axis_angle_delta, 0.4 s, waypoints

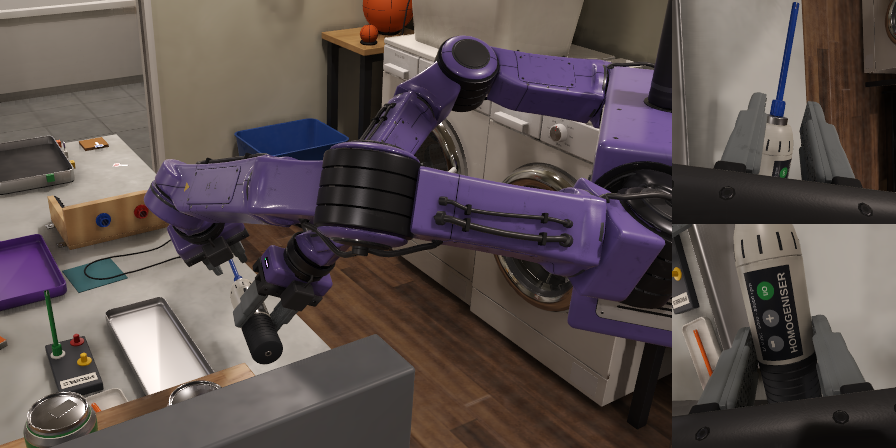R 547 161 96, 56 5 -83, -64 -61 -47, 45. L 621 106 152, 6 -63 -78, -73 -56 39, 30. Camera 130 1002 722, 30 -84 -45, -94 -34 1

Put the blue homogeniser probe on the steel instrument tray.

right position: 0.0 0.0 0.1; rotation: -0.14 -0.99 -0.01 0.1; gripper: 3.4
left position: 0.2 -2.8 -4.2; rotation: 0.17 -0.83 -0.53 0.3
